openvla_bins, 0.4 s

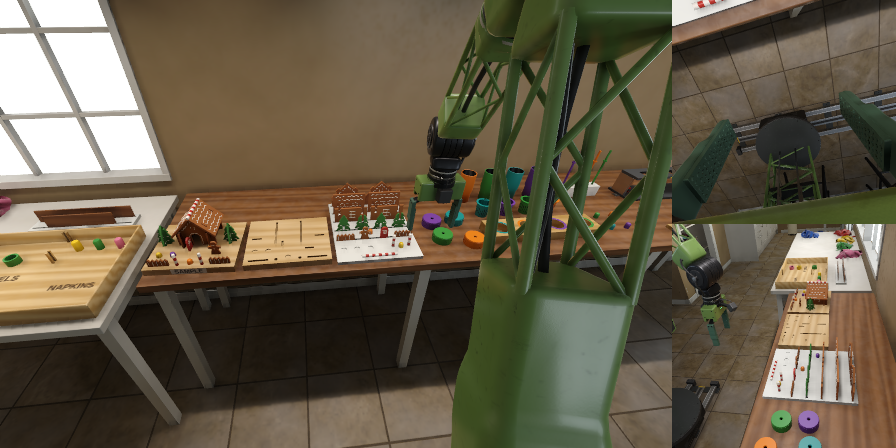R 257 -2 836, 0 80 60, 99 -6 9, 104. Base. Camera 757, 0 -80 -60

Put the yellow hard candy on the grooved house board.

128 128 128 128 128 128 255 128 191 127
